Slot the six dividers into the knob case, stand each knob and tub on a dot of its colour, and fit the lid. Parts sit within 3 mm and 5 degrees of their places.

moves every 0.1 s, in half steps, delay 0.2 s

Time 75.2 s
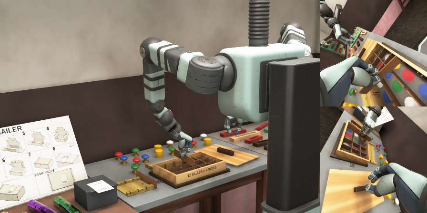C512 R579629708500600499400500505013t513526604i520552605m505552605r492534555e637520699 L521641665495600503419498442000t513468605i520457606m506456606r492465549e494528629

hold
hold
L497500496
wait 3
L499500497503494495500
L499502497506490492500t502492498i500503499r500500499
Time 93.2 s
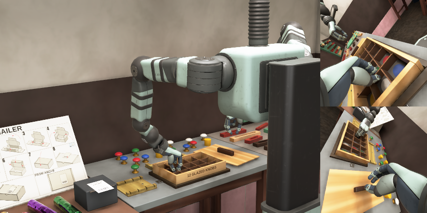C512 R579629708500600499400500505013t513526604i520552605m505552605r492534555e637520699 L511656657504600501415504448000t513465605i518455605m507456605r492464548e486544625

hold
Lt502481491i499509496m497509495
Lt500493498i500503499m499503499
Lt500501500i500499500m501500500
Lm502499500
Li500499500
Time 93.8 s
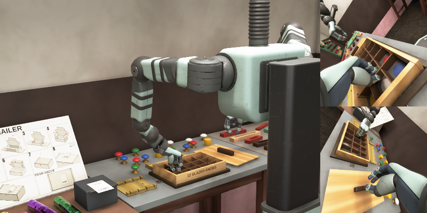C512 R579629708500600499400500505013t513526604i520552605m505552605r492534555e637520699 L511655657504600501415504448000t513467605i518454605m506456606r491463547e486544625

Lt500500499m500499500
Lt500503500i499497500m500497500
Lt500507500i500492500m500492499r500501502
Lt499507500i501492500r500501504
Lt499504500i501496500m500496500r500501504
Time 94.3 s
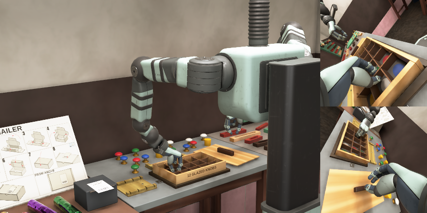C512 R579629708500600499400500505013t513526604i520552605m505552605r492534555e637520699 L510656657504600501415504448009t513472605i518449605m507450605r491464548e486544625

L501496498t499501500m499499501r500501505
L501482498i501502501
L499466497r501501504
L500456496i501501500
L500452496m499500500
